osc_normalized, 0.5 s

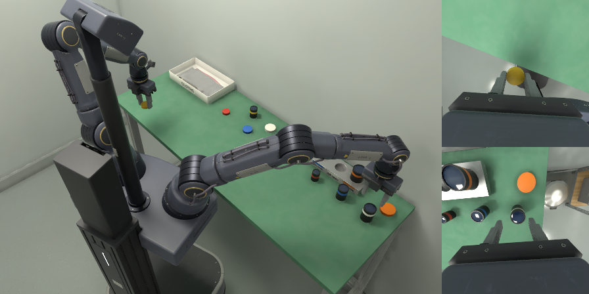R 360 -699 964, 0 0 -100, -30 -95 0, 57. L 349 256 982, 0 1 -100, 0 -100 -1, 38. Base. Camera -550 -680 2002, 59 37 -72, 52 -86 -2

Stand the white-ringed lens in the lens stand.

[-0.038, -0.026, -0.146, 0.004, 0.003, 0.000, -0.04, 0.000, 0.000, 0.000, 0.000, 0.000, 0.000, 0.48, 0.000, 0.000, 0.000]
